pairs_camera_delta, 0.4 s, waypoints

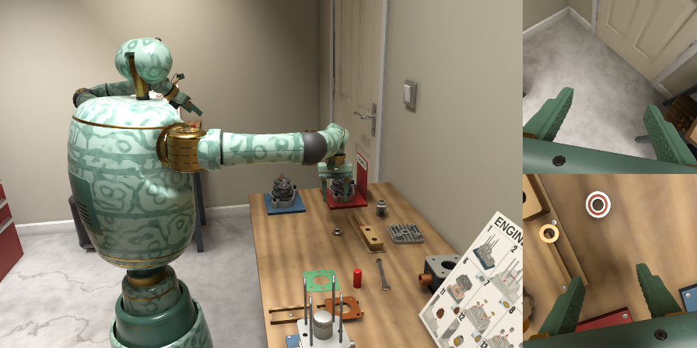R 250 81 1389, 5 97 24, -100 3 8, 58. L -291 -272 1776, 59 47 65, 61 26 -75, 79. Base. Camera 691, -6 -93 -37

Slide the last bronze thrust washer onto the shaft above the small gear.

R: position x=+80 y=+47 z=-43 rotation rx=+5.2 ry=+20.0 rz=+7.0 | L: position x=+0 y=+0 z=+0 | base forward=+0 left=+0 turn_left=+0.0
